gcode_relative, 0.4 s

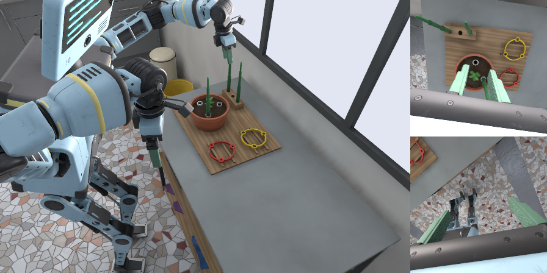R 345 -260 435, 0 0 -100, 0 -100 0, 110. L 599 310 341, 16 4 -99, 26 -97 0, 37. Base. Camera 444 -769 986, 3 69 -72, 100 -6 -1

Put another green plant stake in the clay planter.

T2 G91 G1 X58.9 Y56.5 Z-14.4 A-0.4 B-0.2 C0.0 S36.5
